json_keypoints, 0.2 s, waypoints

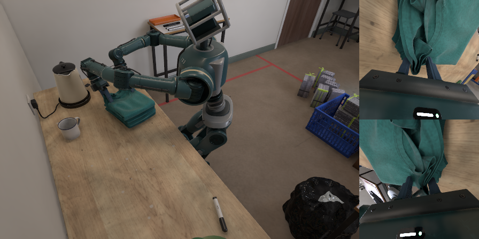R 427 55 966, -37 31 -88, 72 -50 -48, 36. L 512 168 967, -43 21 -88, -72 50 47, 37. Base. Camera -36 1129 1767, 12 -73 -67, -99 -16 0
{"right": {"points": [471.9, 18.3, 1070.7, 407.1, 69.5, 979.1, 447.6, 41.2, 952.0]}, "left": {"points": [563.3, 142.8, 1072.5, 491.2, 182.3, 980.6, 532.2, 153.9, 953.7]}, "base": [0.0, 0.0, 0.000]}

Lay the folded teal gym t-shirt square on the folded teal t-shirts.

{"right": {"points": [485.5, 8.2, 1072.5, 425.6, 57.0, 975.8, 470.7, 25.5, 950.8]}, "left": {"points": [575.2, 134.0, 1076.8, 508.6, 169.7, 978.8, 553.6, 138.4, 955.1]}, "base": [0.4, -0.2, -0.001]}
